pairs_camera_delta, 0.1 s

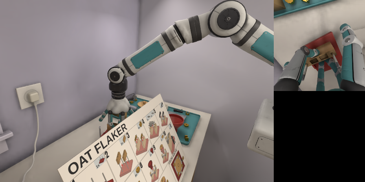R -85 165 710, -3 93 36, -14 35 -93, 20, tips 0 -13 144, 89 -29 145, 8 20 148, -5 18 146, -100 -33 140. Base. Camera 1259, 4 -93 -36

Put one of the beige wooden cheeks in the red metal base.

position x=-7 y=-5 z=+9 rotation rx=+1.0 ry=-2.5 rz=-0.2 grip=-15 thumb thumb_x=+0 thumb_y=+20 thumb_z=-13 index index_x=-1 index_y=+0 index_z=+0 middle middle_x=-12 middle_y=-25 middle_z=-15 ring ring_x=+7 ring_y=-22 ring_z=-13 little little_x=-1 little_y=+0 little_z=+0 | base forward=+0 left=+0 turn_left=+0.0
